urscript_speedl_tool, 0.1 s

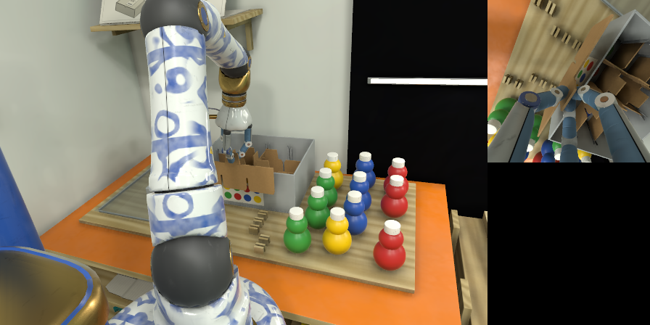R -69 423 872, -13 99 6, 38 -1 92, 0, tips 0 -9 146, 6 5 146, -5 4 146. Base. Camera 617, -4 45 89, 100 9 0

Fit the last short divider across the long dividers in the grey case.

speedl(in_tool([-0.011, 0.079, -0.169, -0.10, -0.03, 0.78]), a=5)
rq_move(220)
set_thumb([0.000, 0.000, 0.000])
set_index([0.000, 0.000, 0.000])
set_middle([0.000, 0.000, 0.000])
set_base([0.000, 0.000, 0.00])
